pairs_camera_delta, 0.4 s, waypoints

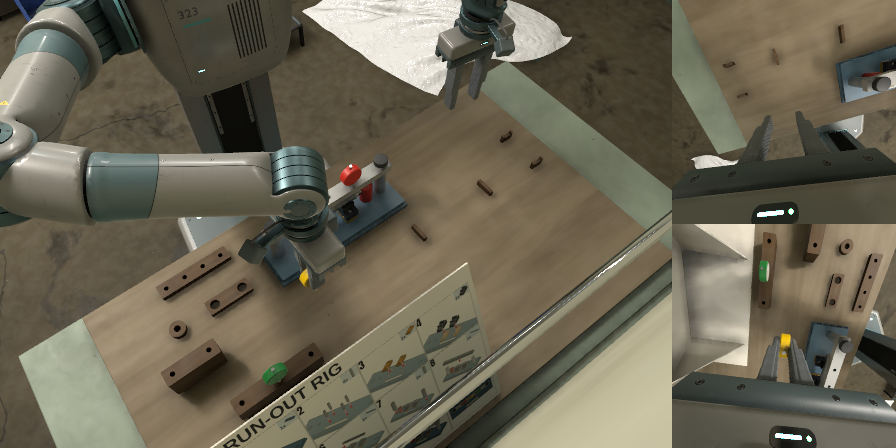R -37 82 866, 4 51 86, -58 -69 43, 15. L 247 -250 1059, 4 50 87, -89 41 -20, 43. Base. Camera 977, -4 -50 -87

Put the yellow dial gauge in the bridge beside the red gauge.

R: position x=+16 y=-168 z=+27 rotation rx=+0.4 ry=+0.0 rz=+0.1 grip=-7 | L: position x=+0 y=+0 z=+0 rotation rx=+0.0 ry=+0.1 rz=+0.0 | base forward=+0 left=+0 turn_left=+0.0
